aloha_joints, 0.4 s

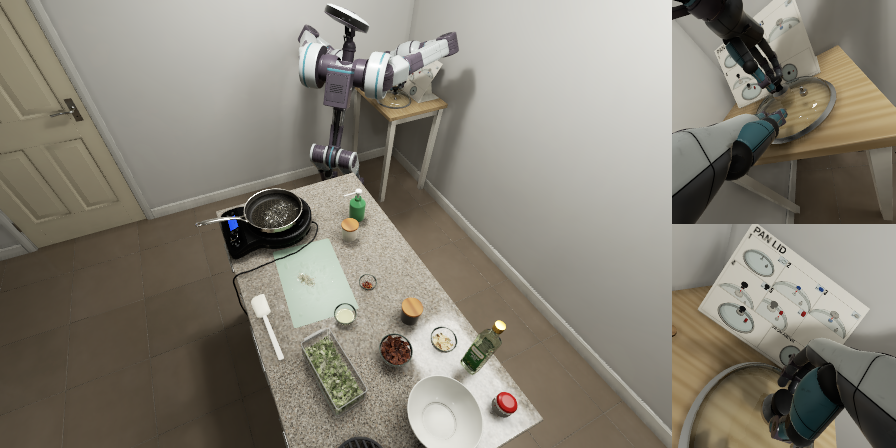R joints 127 40 -123 117 57 -85 127, 680 -197 943, -1 -1 -100, 71 -71 0, 46, tips 22 25 153, 33 91 155, 9 91 154. L joints 114 27 -122 129 27 -68 102, 529 -58 860, 3 -2 -100, -93 37 -4, 35, tips 72 -128 91, 38 -178 119, 6 -190 125. Torso joints 479. Base. Camera -1805 -561 2128, 65 21 -73, 32 -95 1
[1.986, 0.463, -2.125, 2.245, 0.474, -1.183, 1.783, 0.30, 0.072, -0.128, 0.091, 0.038, -0.178, 0.119, 0.006, -0.190, 0.125, 2.215, 0.706, -2.144, 2.036, 1.001, -1.486, 2.212, 0.39, 0.022, 0.025, 0.153, 0.033, 0.091, 0.155, 0.009, 0.091, 0.154, 0.479, 0.000, 0.000, 0.000]

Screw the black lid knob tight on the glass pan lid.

[1.990, 0.455, -2.128, 2.230, 0.513, -1.163, 1.761, 0.27, 0.072, -0.128, 0.091, 0.039, -0.172, 0.125, 0.008, -0.189, 0.126, 2.308, 0.896, -2.273, 2.095, 0.812, -0.880, 1.468, 0.38, 0.022, 0.025, 0.153, 0.033, 0.091, 0.155, 0.009, 0.091, 0.154, 0.480, 0.000, 0.000, 0.000]
